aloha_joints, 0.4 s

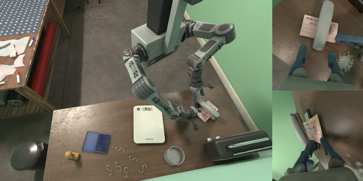R joints 111 23 32 90 -17 -20 0, 475 -39 33, 20 78 -60, 2 -61 -79, 15. L joints 119 3 66 110 69 13 17, 408 31 62, 56 1 -83, 2 -100 0, 58. Torso joints 483. Base. Camera 522 -514 838, -42 28 -86, 57 82 -1
[2.072, 0.051, 1.154, 1.921, 1.208, 0.226, 0.294, 0.81, 1.935, 0.408, 0.556, 1.564, -0.289, -0.349, 0.007, 0.21, 0.483, 0.000, 0.000, 0.000]

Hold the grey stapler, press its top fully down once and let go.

[2.072, 0.051, 1.154, 1.921, 1.208, 0.226, 0.294, 0.81, 2.013, 0.447, 0.566, 1.514, -0.182, -0.509, 0.222, 0.21, 0.483, 0.000, 0.000, 0.000]
